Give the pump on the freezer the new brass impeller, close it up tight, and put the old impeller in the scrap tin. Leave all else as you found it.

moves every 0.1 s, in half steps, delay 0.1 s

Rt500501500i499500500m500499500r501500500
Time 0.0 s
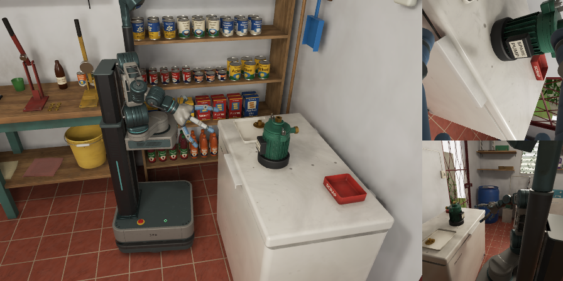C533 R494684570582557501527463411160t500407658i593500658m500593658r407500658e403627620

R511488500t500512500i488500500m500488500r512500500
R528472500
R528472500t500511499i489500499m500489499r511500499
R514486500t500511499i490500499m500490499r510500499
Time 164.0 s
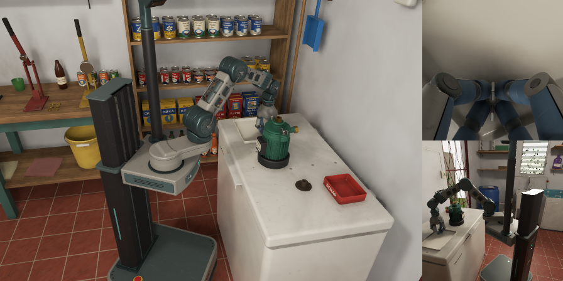C533 R573720625500600500590500543013t500485657i515500657m500517657r483500657e523621586

R502454490501484496500
R499460487503478494500
R497462483504472493500
R499460482504470490500
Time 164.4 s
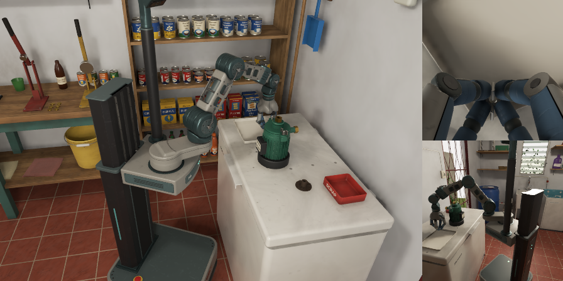C533 R573711623504600503583495556013t500485657i515500657m500517657r483500657e519616580

R499460482506468489500
R497460483506468486500
R497460480506468486500
R497460480503470486500
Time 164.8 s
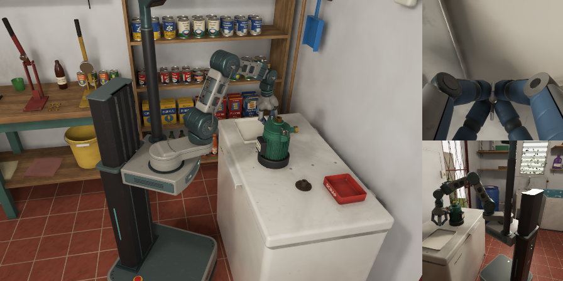C533 R573702619513599509566485574013t500485657i515500657m500517657r483500657e512610572

R497462480503470486500
R497462480502470484500
R499460482502470484500
R499460482500470486500
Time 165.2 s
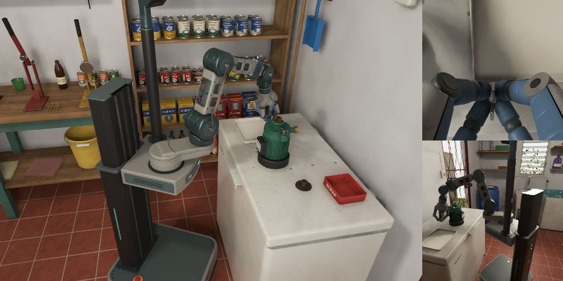C533 R573694615522596515545477586013t500485657i515500657m500517657r483500657e505606563

R499460482500468486500
R499460479497468486500
R499460479494468489500
R499462482492468491500
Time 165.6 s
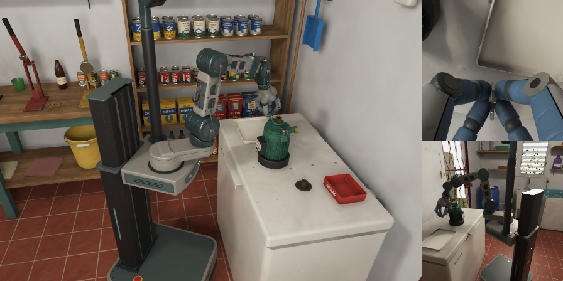C533 R573685611527594519521475594013t500485657i515500657m500517657r483500657e500604556

R499466482490468496500
R500470480487468498500
R502476479486468503500
R502478479484470504500
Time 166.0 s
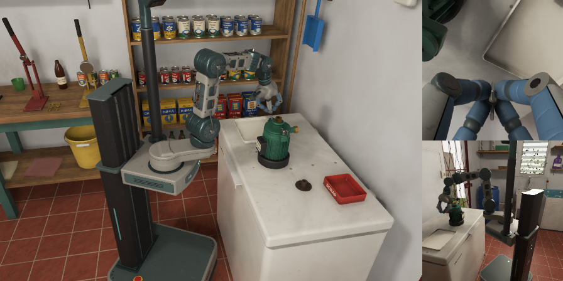C533 R573679607524595517497483599013t500485657i515500657m500517657r483500657e500604553

R500480477486470505500
R499480476484470507500
R500478472484470507500
R500478472486468508500
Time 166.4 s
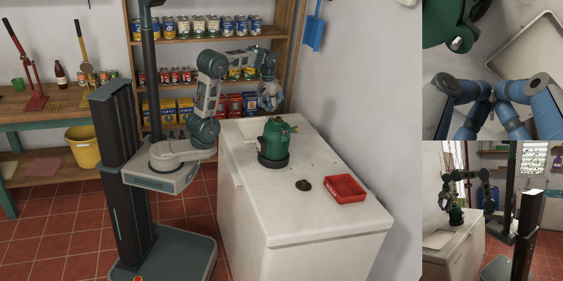C533 R572674601517598511475494597013t500485657i515500657m500517657r483500657e502604553

R499480470487468510500t500509496i487501493m499484492r515501492
R500482469487470510500
R500484469489470508500
R500486466490468510500
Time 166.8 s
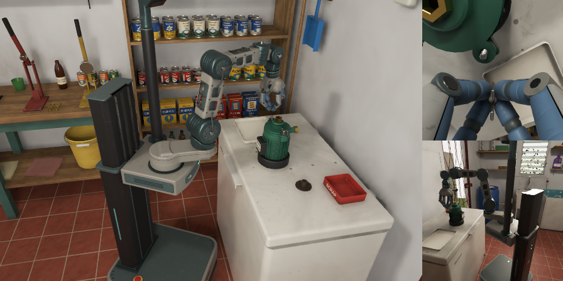C533 R572670595509600505453500588012t500485657i515500657m500517657r483500657e505605553

R500490466493470510500
R500496469494472508500
R500502472494476506500
R497508477496482504500
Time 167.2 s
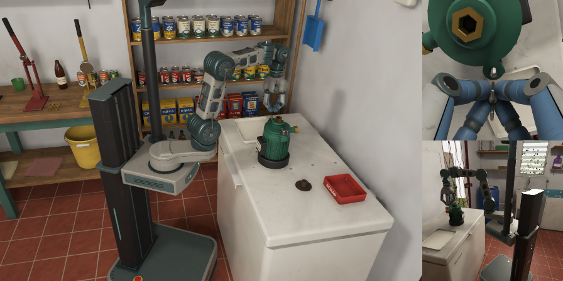C533 R572669588502600501436500577012t500485657i515500657m500517657r483500657e508606551

R499514484497488503500
R499516490499492501500
R499512496
hold
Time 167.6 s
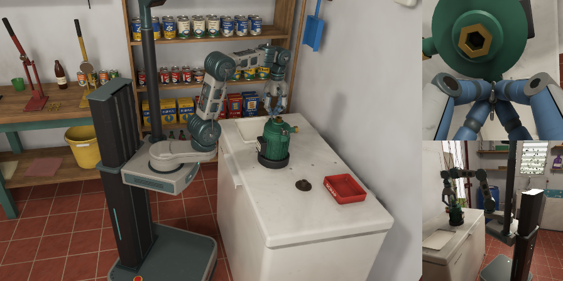C533 R572672585500600500431500572012t500485657i515500657m500517657r483500657e508606550

Ri487501493m499484492r515501492
Ri487501493m499484492r515501492
Ri487501493m499484491r515501492
R501502501i487501493m499484491r515501492
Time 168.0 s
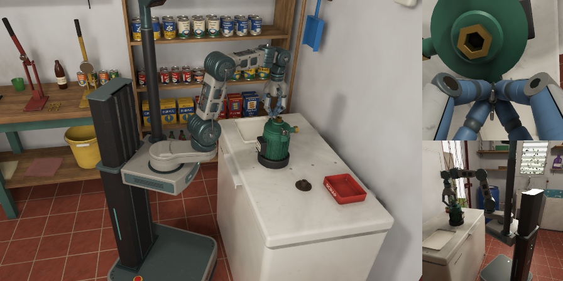C533 R572672585501600500431501572012t500485657i515500657m500517657r483500657e508606550

R501506501i487501493m499484492r515501492
R501508501i487501493m499484492r515501492
R500510500i487501493m499484492r515501492
R500512497i487501493m499484492r515501492
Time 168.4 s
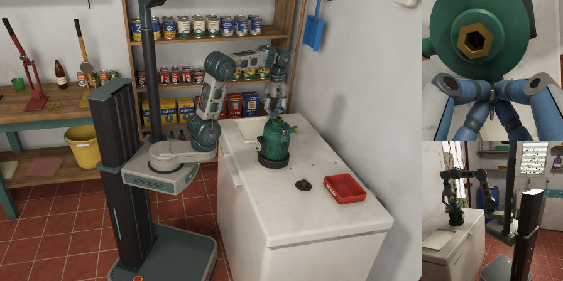C533 R572674586501600500431501572012t500485657i515500657m500517657r483500657e509606551

R500512497t500508496i487501493m499484492r515501492
R500500500i488501494m498484492r515501492
Ri488501494m498484492r515501492
Ri488501494m498484492r516501492
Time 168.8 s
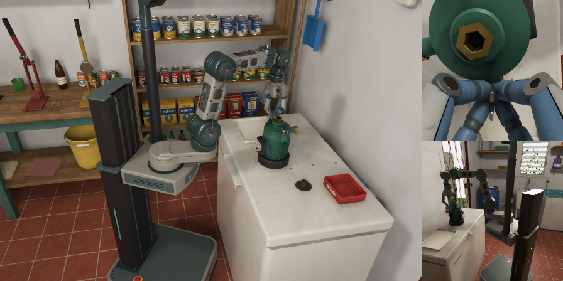C533 R572674586501600500431501572012t500486657i514500656m500517657r483500657e509606551

Ri488502494m498484492r516501492
Ri488502494m498483492r516502492
Ri488502494m498483492r516502492
Ri488502494m498484492r516502492
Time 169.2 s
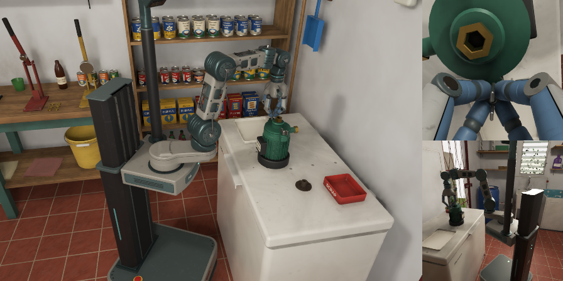C533 R572674586501600500431501572012t500486657i514500656m500517657r483500657e509606551

R500504497i488502494m498484491r516502492
R500510497i488502494m498484491r516502492
R500514497i488502494m498484491r516502492
R500518497i488502494m498484491r516502491
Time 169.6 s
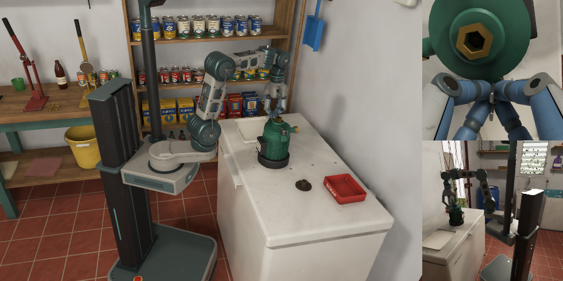C533 R572674586501600500431501572012t500486657i514500656m500517657r483500657e509606550

R501500499500500500500i489502495m498484492r516502492
Ri488502494m498484491r516502491
R501490501i488502494m498483492r516502492
Ri488502494m498482491r513502493
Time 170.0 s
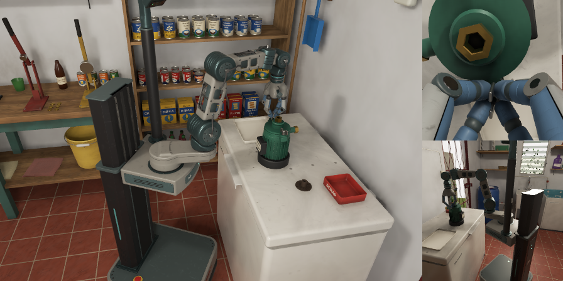C533 R572674585501600500431501572012t500486657i514500657m500517657r485500656e508606550

Ri488502494m498482491r513502493
Ri488502494m498483491r512502493
Ri488502494m498483491r512502493
R500502500i488502494m498483491r512502494
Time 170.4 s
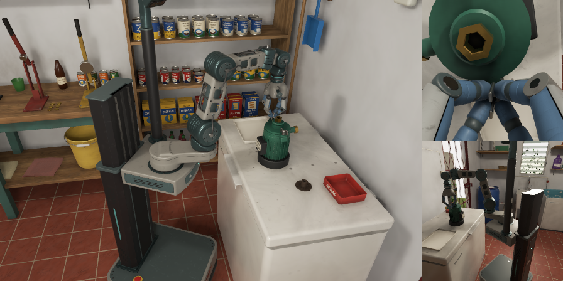C533 R572674585501600500431501572012t500486657i514500657m500517657r485500656e508606550

R500504500t500505498i491502496m498486493r509502495
R500506500t500504498i493502496m499487493r508502496
R500506500i493502496m499487493r508502496
Rt500505498i492502496m499486492r509502496
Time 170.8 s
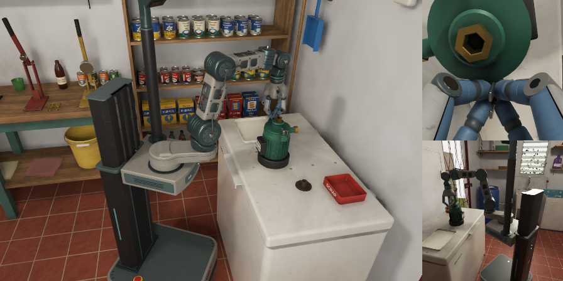C533 R572675585501600500431501572013t500485657i515500657m500517657r485500656e508606550

Rt500506497i490502495m499484491r510502495
R500504500t500507497i488502494m499483491r511502494
Rt500508497i487502494m499482491r512502494
R503502500i488502494m499483491r512502494
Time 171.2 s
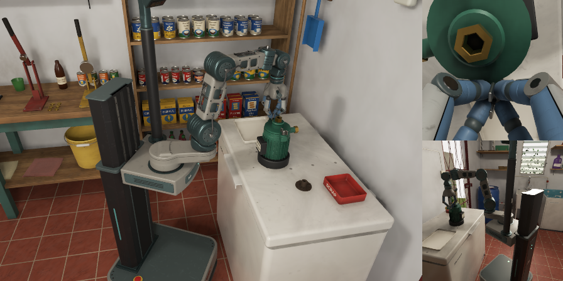C533 R572675585501600500431501572012t500486657i514500656m500517657r485500656e508606550

R500500500i488502494m499483491r512502494
Ri488502494m499483491r511502494
R500500500i489502494m499484491r511502494
R500498503i489502494m499484491r511502494
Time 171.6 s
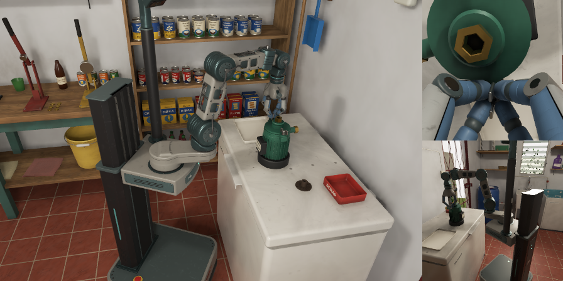C533 R572675585501600500431501572012t500486657i514500656m500517657r485500656e508606550

R499500504t500505497i492502496m499486492r508502496
R499502504i492502496m499486492r507502496
R500504503t500506497i490502495m499484492r509502496
R500504500t500507497i489502494m499483491r510502495
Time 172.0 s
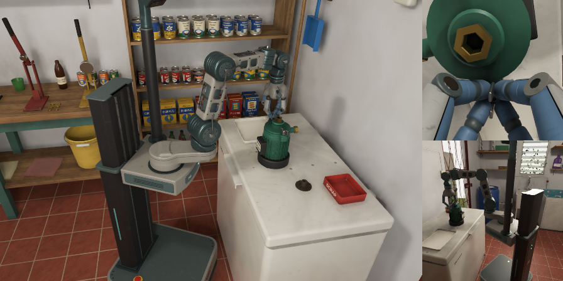C533 R572675585501600500431501572012t500485657i515500657m500516657r485500656e508606550

R500506500t500508496i487502493m499482490r511502494
Ri488502493m499482490r511502494
R500506500i488502494m499483491r511502495
Ri488502494m499483491r511502495
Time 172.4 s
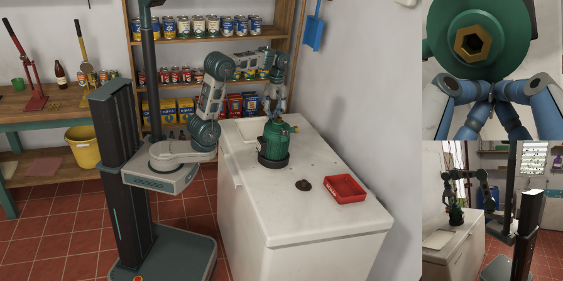C533 R572675585501600500431501572012t500486657i514500656m500517657r485500656e508605550

Ri488502494m499483491r511502495
Ri488502494m499483491r511502495
R500504500i488502494m499483491r511502495
Ri488502494m499483491r511502495
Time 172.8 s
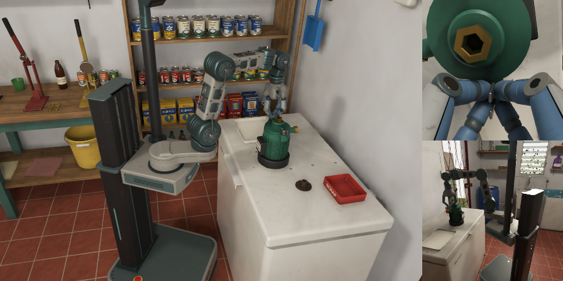C533 R572675585501600500431501572012t500486657i514500656m500517657r485500656e508605550

R503502503i488502494m499483491r511502495
R503500503i488503494r511503495
Ri488503494r511503495
R503500500i488503494r510503495
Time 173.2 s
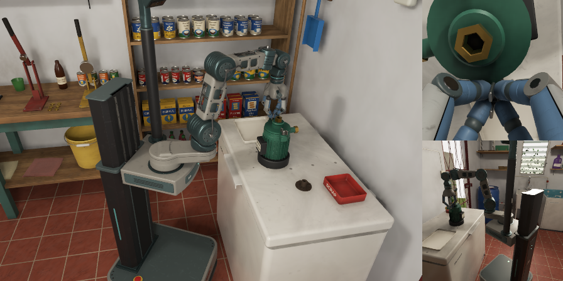C533 R572675585501600500431501572012t500486657i515500656m500517657r486500656e508606550

Ri487503494r510503495
Ri487503494r510503495
R501502499i487503493m500482490r510503494
R501504499i487503493r510503494
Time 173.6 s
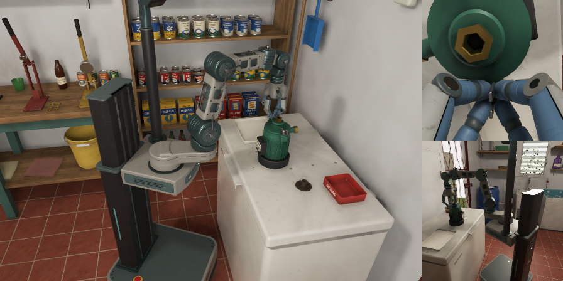C533 R572675585501600500431501572012t500486657i514500657m500517657r485500656e508606550

Ri487503493r510503494
R503506500i488503494r510503495
R504504499i488503493r510503495
R504502499i488503493r510503495
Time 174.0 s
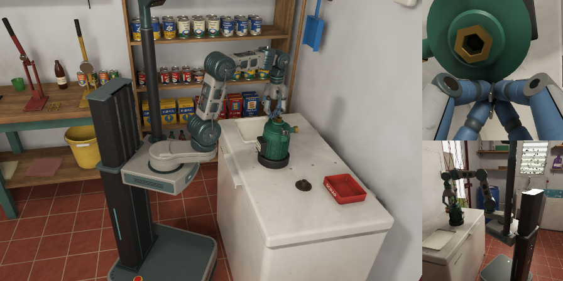C533 R572675585501600500431501572012t500486657i514500657m500517657r485500656e509606550

R501500499i488503493r510503495
R500502497i488503493r510503495
R501504499i488503494r510503495
R501504499i488503494r510503495
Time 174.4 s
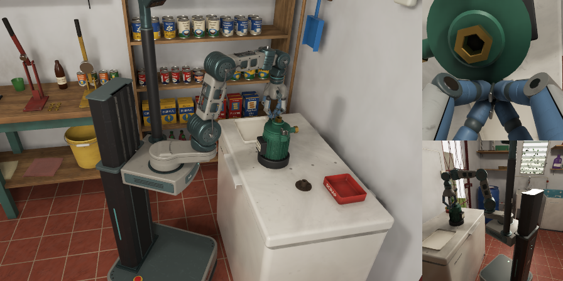C533 R572675585501600500431501572012t500486657i514500656m500517657r485500656e508606550

R500506500i488503494r510503495
R500506497i488503494r510503495
R500502497i488503494r510503496
R500502500i488503494r510503496
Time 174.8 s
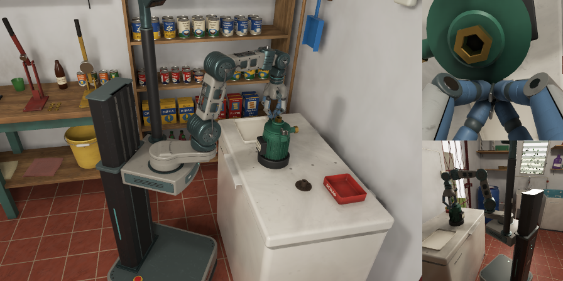C533 R572675585501600500431501572012t500486657i514500656m500517657r485500656e508605550

Ri488503494r510503495
R500504500i488503494r510503495
R500506500i488503494r510503495
Ri488503493r510503495
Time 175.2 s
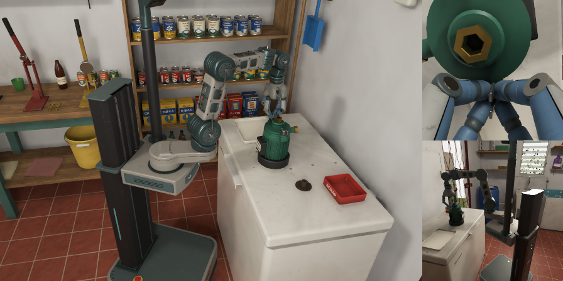C533 R572675585501600500431501572012t500486657i514500656m500517657r485500656e508605550

R499506499i488503493r510503495
R497502500i488503493r510503495
R497502503i488503494r510503495
R497500503i488503494m500481490r510503495
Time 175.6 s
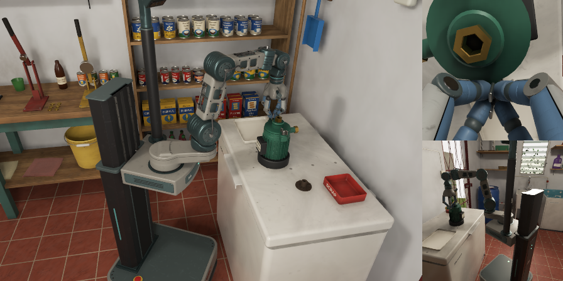C533 R572675585501600500431501572011t500486657i514500656m500516657r485500656e508605550

R497500503i488503494r510503495
R497500506i488503494r510503496
R500500506t500507497i488503494m500486492r508503496
R501500504i488502494m500489494r509502496
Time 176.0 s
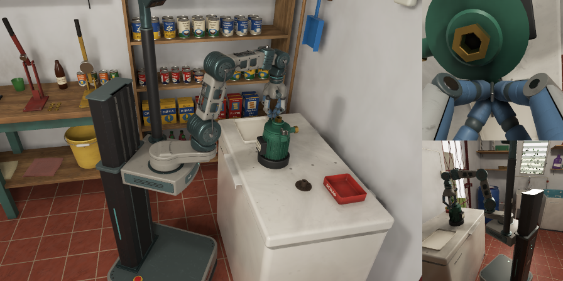C533 R572675585501600500431501572005t500486657i513500656m500510654r486500656e508605550

R501502501t500508496i488502493m500490494r509502495
Ri488502493r509502495
R501504501i488502493r509502495
R501506501i488502493r508502496
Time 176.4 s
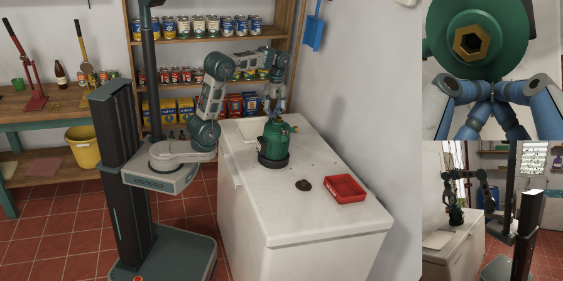C533 R572675585501600500431501572005t500486657i513500656m500510654r486500655e508605550

Ri488502493m501491495r508502496
R504504501t500508496i488501493r508501496
R503502503i488501494r508501496
Ri488501494m501491496r508501496
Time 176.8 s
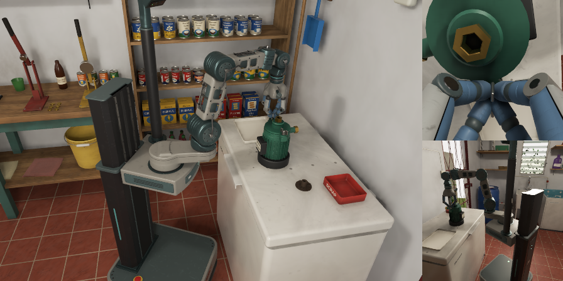C533 R572675585501600500431501572005t500486657i513500656m500511654r486500655e508606550

R501504501
R500504500t500509496i487501493m501492496r508501496
R500506500
R501506501
